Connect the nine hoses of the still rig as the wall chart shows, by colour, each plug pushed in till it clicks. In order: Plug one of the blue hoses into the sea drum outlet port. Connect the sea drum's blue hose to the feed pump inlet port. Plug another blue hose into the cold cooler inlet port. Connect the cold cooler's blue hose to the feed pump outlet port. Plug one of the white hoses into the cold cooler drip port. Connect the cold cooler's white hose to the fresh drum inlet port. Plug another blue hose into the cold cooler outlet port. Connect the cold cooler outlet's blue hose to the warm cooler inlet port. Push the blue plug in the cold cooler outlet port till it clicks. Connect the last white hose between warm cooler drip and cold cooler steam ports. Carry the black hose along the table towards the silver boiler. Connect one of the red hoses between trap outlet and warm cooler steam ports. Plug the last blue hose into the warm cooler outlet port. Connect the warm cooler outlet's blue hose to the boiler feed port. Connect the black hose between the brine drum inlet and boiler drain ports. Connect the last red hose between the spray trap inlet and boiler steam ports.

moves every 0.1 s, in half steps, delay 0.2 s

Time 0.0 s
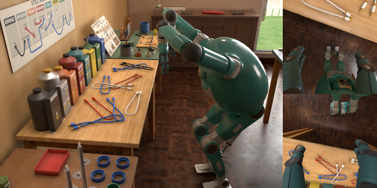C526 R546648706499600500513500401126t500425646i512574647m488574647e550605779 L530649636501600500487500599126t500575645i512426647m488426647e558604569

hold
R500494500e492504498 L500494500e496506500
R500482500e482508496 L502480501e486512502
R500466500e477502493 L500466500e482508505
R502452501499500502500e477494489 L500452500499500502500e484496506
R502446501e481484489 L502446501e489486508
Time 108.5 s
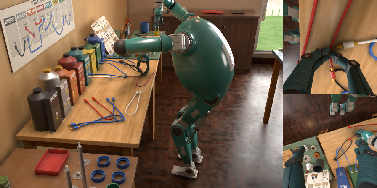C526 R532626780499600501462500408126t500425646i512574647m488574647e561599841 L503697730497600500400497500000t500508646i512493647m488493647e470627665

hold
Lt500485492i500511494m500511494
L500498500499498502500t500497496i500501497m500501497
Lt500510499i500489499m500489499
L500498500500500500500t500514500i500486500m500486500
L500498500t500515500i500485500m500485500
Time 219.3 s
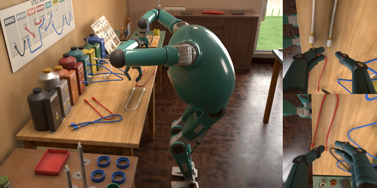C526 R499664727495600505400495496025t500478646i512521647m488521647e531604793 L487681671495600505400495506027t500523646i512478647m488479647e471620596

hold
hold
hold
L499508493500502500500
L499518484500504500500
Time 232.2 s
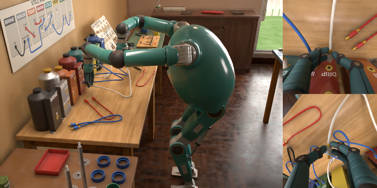C526 R467664695496600503431500427007t500484645i512508646m488510646e497611763 L418684658494600501486500401007t500513645i512490646m488487646e470622602

L490500502
L489500504
L488500503
L486500502
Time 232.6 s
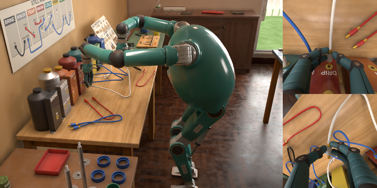C526 R467664695496600504431500427007t500484645i512508646m488510646e497611763 L416684659495600501485500401007t500513645i512490646m488487646e470623604

L488500501
hold
hold
L493500501501500503500t500472484i500522489m500523489
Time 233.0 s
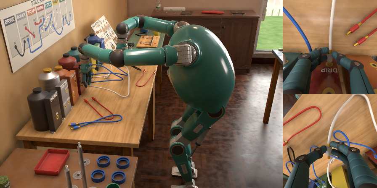C526 R467664695496600504431500427007t500484645i512508646m488510646e497611763 L414684659496600501485500401007t500513645i512490646m488487646e470623607

L488500501500498504500t500469481i500524487m500526487
L487498500500498504500i500525486
L484498501500500504500t500469480m500527486
L486500502
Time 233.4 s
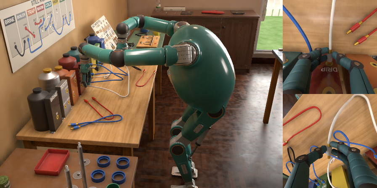C526 R467664695496600504431500427007t500484645i512508646m488510646e497611763 L412684659494600501485500401007t500513644i512490646m488487646e470623607

L483498503
L481498502
R497502501498498499500 L479498503
L481498502
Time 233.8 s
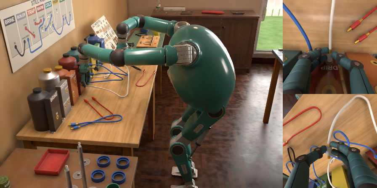C526 R468664695496600504431500427007t500485645i512508646m488510646e497611763 L411684659494600501485500401007t500512644i512490646m488487646e470623609

hold
hold
hold
L493498501t500470481i500525487m500526486
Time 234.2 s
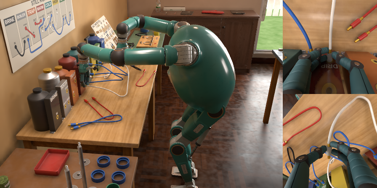C526 R468664695496600503432499427007t500485645i512508646m488510646e497611763 L411684660494600501485500401007t500512644i512490646m488487646e470623610

L498498499t500478488i500517492m500519491
Lt500495497i500501498m500504497
Lt500508501i500490501m500493500
Lt500510501i500488501m500492500
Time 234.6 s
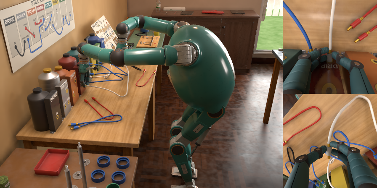C526 R467664695496600503432499427007t500485645i512508646m488510646e497611763 L411684659493600501485500401008t500513644i512490646m488487646e470623609

Lt500511501i500488501m500491500
Lt500506501i500494500m500495500
Lt500501500i500499500m500499500
L502498501t500499500
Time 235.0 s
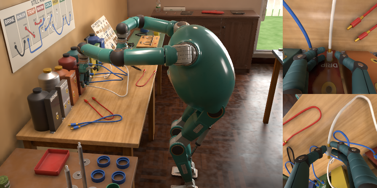C526 R467664695496600503432499427007t500485645i512508646m488510646e497611763 L410684660492600501485500401028t500523645i512478647m488478646e470623609

L503486499
L508468497e498476486
L527450491500504500500
L549440477500510500500
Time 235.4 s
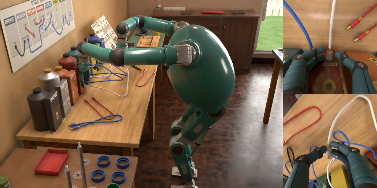C526 R467664695496600503432499427007t500485645i512508646m488510646e497611763 L411680659492600501485500401027t500523645i512479647m488479646e470620607

L566442448498518499500
R496500498 L574454421496524498500
R486498497 L578462405496528498500
R469494496500494500500 L575468401495530497500e539476388
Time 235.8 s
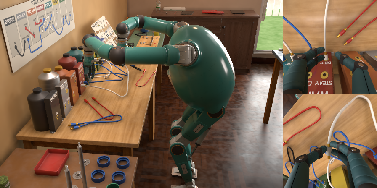C526 R467664695496600503432499427007t500485645i512508646m488510646e497611763 L424668649492600501473499404027t500523645i512479647m488479646e472614587

R445488495502482501500 L572472402495530496500e549470395
R421484493503470504500 L567474408497526496500e553476406
R399482488502454505500 L556478423496520498500
R388484488502444505500 L542486441496514498500
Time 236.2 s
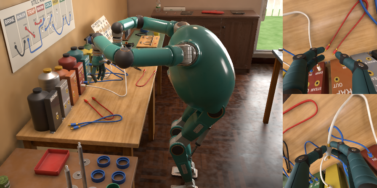C526 R455662694495600503442500419007t500485645i512508646m488510646e494611757 L440661627492600500453496412027t500523645i512479647m488479646e483608563

R389488490502444505500 L528488460499508497500
R400498491502450505500 L519492474499504497500
R427516495502462505500e487502454 L509496487
R454528498502476505500 L503500495
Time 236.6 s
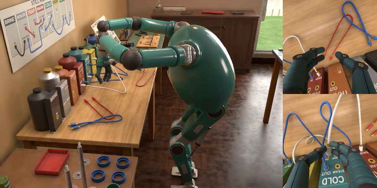C526 R432660692492600502478500402007t500485645i512508646m488510646e489611743 L448659618493600499447495416027t500523645i512479647m488479646e490606554

R473530500500486504500 L501500498
R487524500499492502500
R496512500499496502500
R500506500
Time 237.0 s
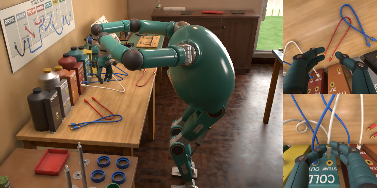C526 R425665692490599502491501400007t500485645i512508646m488510646e488613739 L448659617493600499446495416027t500523645i512479647m488479646e490606554

hold
hold
hold
R488500501500500496500
R479500503498500490500
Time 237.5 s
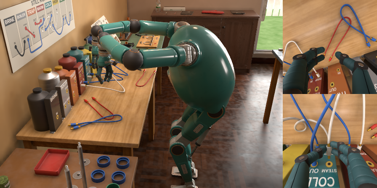C526 R424666692489599501492500400007t500485645i512508646m488510646e488614739 L448659617493600499447495416027t500523645i512479647m488479646e490606554

R475500501498498490500
R472500502
R474498503501500498500
R480500504
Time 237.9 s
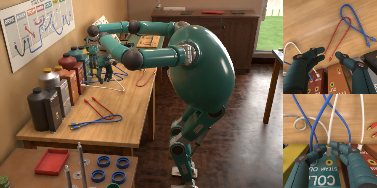C526 R420666692495600500493500400007t500485645i512508646m488510646e486614730 L448659617493600499447495416027t500523645i512479647m488479646e490606554

R488500503500500500500
R488500503
hold
hold
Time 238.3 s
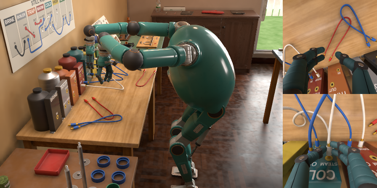C526 R417666693496600500493500400007t500485645i512508646m488510646e486614725 L448659617493600499447495416027t500523645i512479647m488479646e490606554

hold
R490500502501502503500t500529484i500478488m500476488
R486500502500504504500t500532481i500475486m500473486
R486502502500504504500
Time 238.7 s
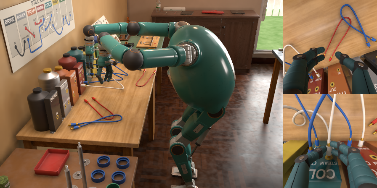C526 R416666693496600500493500400007t500485645i512508646m488510646e486614724 L448659617493600499447495416027t500523645i512479647m488479646e490606554

R485500504502504505500m500473485
R482500505500502504500
R478502505
R475502506
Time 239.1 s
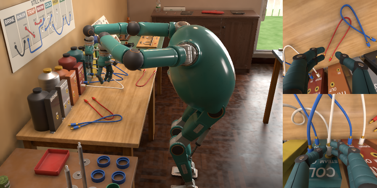C526 R415666693493600501490501400007t500485644i512508646m488510646e486614723 L449658617493600499447495416027t500523645i512479647m488479646e491606554

R478502505
hold
hold
hold
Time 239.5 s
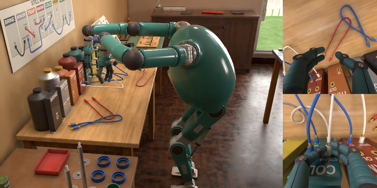C526 R413666693494600501490500400007t500485644i512508646m488510646e486614718 L449658617493600499447495416027t500523645i512479647m488479646e491606554

R490502502
R499502502t500524488i500484491m500482491
R502504501t500507496i500500497m500498497
Rt500494501i500512500m500510500
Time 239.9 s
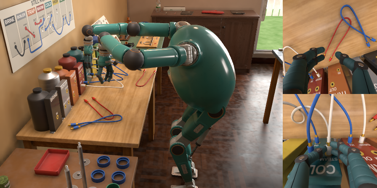C526 R414666693493600501490500400007t500485644i512508646m488510646e486614723 L449658617493600499447495416027t500523645i512479647m488479646e490606554

Rt500492501i500513501m500511500
Rt500491502i500514502m500511501
R500500500i500506501m500506500
Rt500499500m500502500
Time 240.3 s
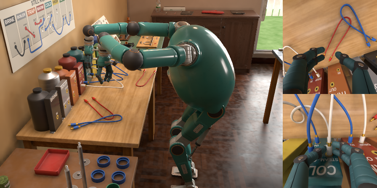C526 R414666693492600501490500400021t500480645i512518646m488518646e486614724 L448659617493600499447495416027t500523645i512479647m488479646e490606554

R500496500i500499500m500499500
R502484501t500506498i500496499m500496499
R507470499t500502500i500498500m500498500
R527456504500504500500t500505499i500495499m500496499
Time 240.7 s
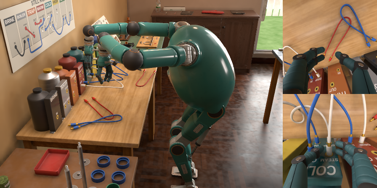C526 R414666693492600501490500400028t500477645i512522647m488522646e486613724 L448659617493600499447495416027t500523645i512479647m488479646e490606554

R549452513500510500500t500499500i500500501m500501500e509472573
R567470541499516497500t500499500i500501500m500501500e521482606
R577494566499522497500t500498501m500501501e531498622
R584512583498528495500i500501500e540510624
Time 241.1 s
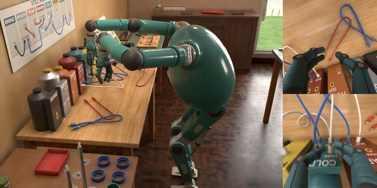C526 R421656695492600501485500401021t500480645i512519647m488519646e488608739 L448659617493600499447495416027t500523645i512479647m488479646e491606554

R586518589498532495500e551508619
R584522592497534496500e561508612
R585524595497538496500e569506605
R583526594496538494500
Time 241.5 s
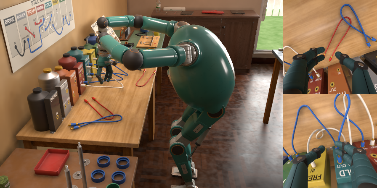C526 R439659714493600502464499407024t500479646i512520647m488520647e499610766 L448659617493600499447495416027t500523645i512479647m488479646e491606554

R583528594496538494500
R583528594497538496500
R581528593497536496500
R579530590497532496500
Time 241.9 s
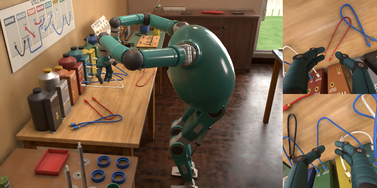C526 R458665734496600501439498421024t500479646i512520647m488520647e518611786 L448659617493600499447495416027t500523645i512479647m488479646e491606554

R574532585497528496500
R560534569496522498500
R542534547498514499500
R523532527501508498500
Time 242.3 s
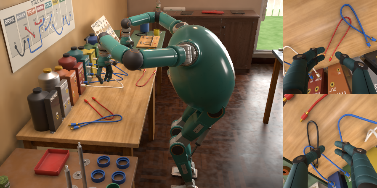C526 R473671752497600499423497436024t500479646i512520647m488520647e535609796 L448659617493600499447495416027t500523645i512479647m488479646e491606554

R508528511501504498500e506498501
R501518503500502500500
R500506500
R502504501
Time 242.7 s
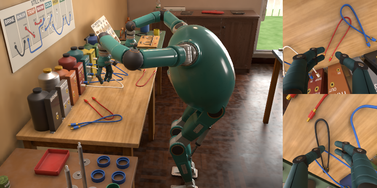C526 R479678759498600499419498442024t500479646i512520647m488520647e543608799 L448659617493600499447495416027t500523645i512479647m488479646e491606554

R500502500
hold
hold
R507508490
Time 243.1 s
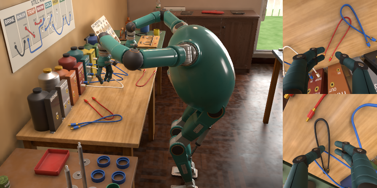C526 R479679759497600499418497442024t500479646i512520647m488520647e543608799 L448659617493600499447495416027t500523645i512479647m488479646e490606554

R515522483498500499500
R515542483
R510556489498498499500
R505550494
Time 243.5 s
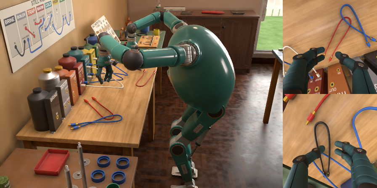C526 R482684756498600498418497442024t500479646i512520647m488520647e543610799 L448659617493600499447495416027t500523645i512479647m488479646e490606554

R501536498
R500520500
R502510501
R500504500
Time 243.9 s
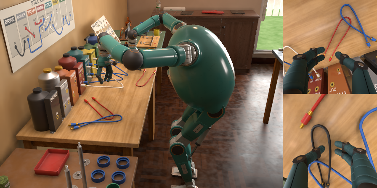C526 R482692755498600498419497441024t500479646i512520647m488520647e541613799 L448659617493600499447495416027t500523645i512479647m488479646e490606554

hold
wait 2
Rt500505500i500495500m500494500
hold
Rt500505500i500495500
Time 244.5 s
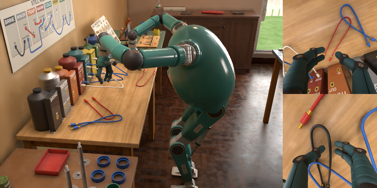C526 R482693755498600498419497441024t500479646i512520647m488520647e541614799 L448659617493600499447495416027t500523645i512479647m488479646e490606554

Rt500505500i500495500m500494500
Rt500505500i500495500m500494500
Rt500505500i500495500m500494500
Rt500505500i500494500m500494500
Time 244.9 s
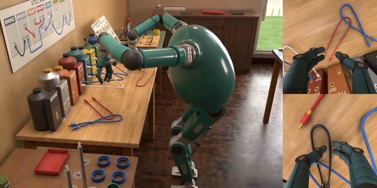C526 R482693755498600498419497441011t500485646i512514647m488513647e541614799 L448659617493600499447495416027t500523645i512479647m488479646e490606554

Rt500505500i500494500m500494500
Rt500505500i500494500m500494500
Rt500507499i500494499m500493499
Rt500502499i500493499m500492498
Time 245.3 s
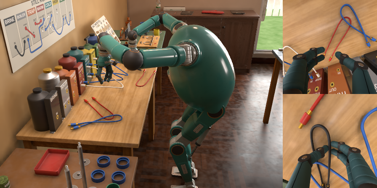C526 R482693755498600498419497441003t500489646i512509647m488508648e541614799 L448659617493600499447495416027t500523645i512479647m488479646e490606554

Ri500492499m500495498
Rt500505498i500496498m500495498
Rt500512495i500493496m500491496
Rt500518493i500490494m500487494
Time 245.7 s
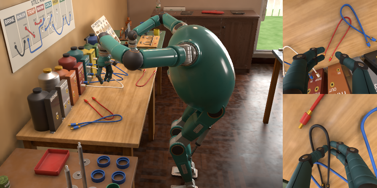C526 R482693755498600498419497441002t500487647i512507648m488507648e541614799 L448659617493600499447495416027t500523645i512479647m488479646e490606554

Rt500520490i500486493m500484492
Rt500519491
hold
hold
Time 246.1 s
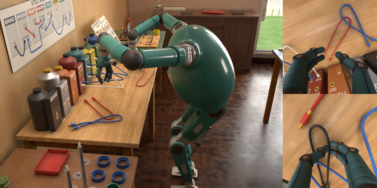C526 R482693755498600498419497441000t500491646i512507647m488506648e541614799 L448659617493600499447495416027t500523645i512479647m488479646e490606554

R506486492
R512472479
R518462462
R526456446
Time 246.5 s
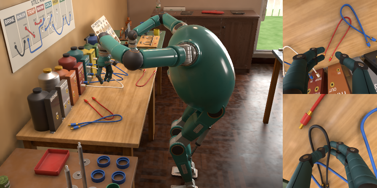C526 R483690754498600498419497441000t500491646i512507647m488506648e542612799 L448659617493600499447495416027t500523645i512479647m488479646e490606554

R527454435
R527458431501500498500
R525462430e460494482
R522464428500502500500e456494481
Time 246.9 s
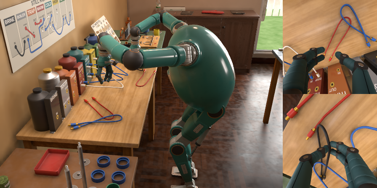C526 R488681742497600498419497442000t500491646i512507647m488506648e538611798 L448659617493600499447495416027t500523645i512479647m488479646e490606554

R517468424500504500500e443502472
R512472421501508498500e431504464
R506478420499510497500
R500480418498512499500
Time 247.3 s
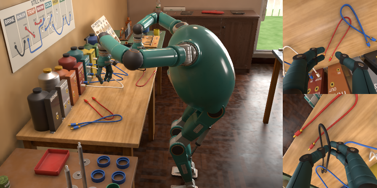C526 R493674725497600498418497443000t500491646i512507647m488506648e526611791 L448659617493600499447495416027t500523645i512479647m488479646e490606554

R497484416500516500500
R492486416500518500500
R489488417498518499500
R490490420500516500500
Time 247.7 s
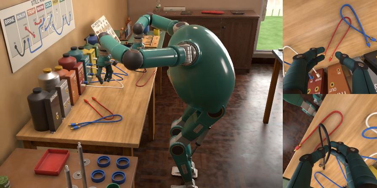C526 R493669707498600499412497453000t500491646i512507647m488506648e509612778 L448659617493600499447495416027t500523645i512479647m488479646e490606554

R490490424500516500500
R490492433500514500500e459490438
R494494453500510500500
R497496470499508502500
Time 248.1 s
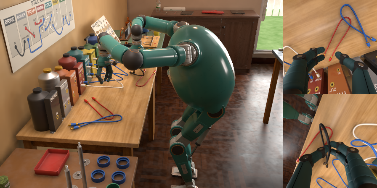C526 R490667689498600499407498464000t500491646i512507647m488506648e497611763 L448659617493600499447495416027t500523645i512479647m488479646e490606554

R497496483
hold
hold
hold
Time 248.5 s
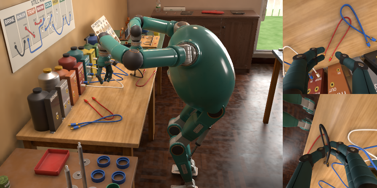C526 R489666683497600499405497469000t500491646i512507647m488506648e495611758 L448659617493600499447495416027t500523645i512479647m488479646e490606554

B500501500
B500505499
B500511499
B501517498
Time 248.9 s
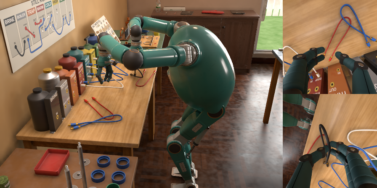C526 R489666683497600499405497469000t500491646i512507647m488506648e495611758 L448659617493600499446495416027t500523645i512479647m488479646e490606553

R500500496501500498500 B501522498
B501526497
B501529496
B501532496
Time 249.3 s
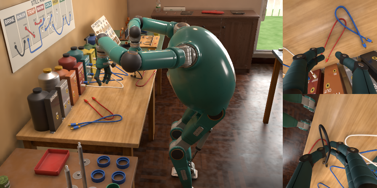C526 R488666674498600499405497469000t500491646i512507647m488506648e494611749 L446659608493600499446495416027t500523645i512479647m488479646e488606545

B501534496
B501535496
B502535496
B502534496
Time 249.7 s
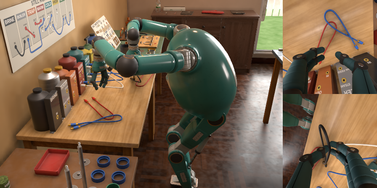C526 R486666660498600499404497471000t500491646i512507647m488506648e492611736 L443659595493600499445495417027t500523645i512479647m488479646e484606531

B501532496
B501529496
B501526497
B501522498
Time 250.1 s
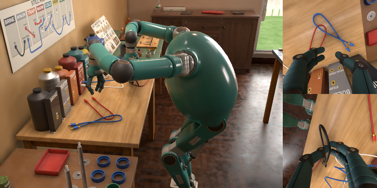C526 R483666647498600499404497472000t500491646i512507647m488506648e491611723 L440659582493600499444495417027t500523645i512479647m488479646e480606518

B501517498
B500512498
B500506499
hold
